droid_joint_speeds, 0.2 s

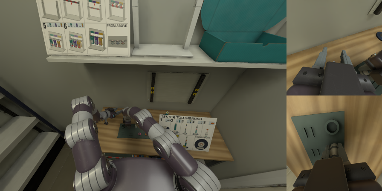R joints -41 84 -1 53 0 45 -55, 466 162 890, -1 0 -100, 99 10 -1, 26. L joints 28 56 26 83 -70 -52 14, 571 277 982, 72 -45 -53, -55 -84 -3, 45. Torso joints 856. Base. Camera 26 7 1736, 71 4 -70, 5 -100 0

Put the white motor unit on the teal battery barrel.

[0.05, -0.09, -0.04, 0.01, 0.00, 0.12, -0.09, 1.00, 0.00, 0.00, 0.00, 0.00, 0.00, 0.00, 0.00, 0.52, -0.001, 0.000, 0.000, 0.00]
